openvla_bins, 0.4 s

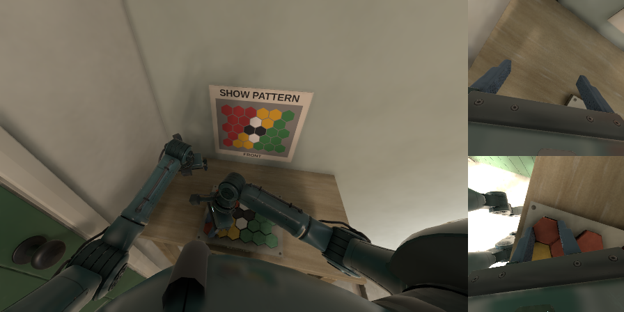R -81 239 574, -37 75 55, -33 -65 68, 39. L -175 54 687, -8 32 94, 99 -11 12, 110. Base. Head -11 44. Camera 606, 0 -72 -69

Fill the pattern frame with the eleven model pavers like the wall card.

128 129 129 127 127 129 116 128 128 128 128 128 128 254 128 128 128 128 128
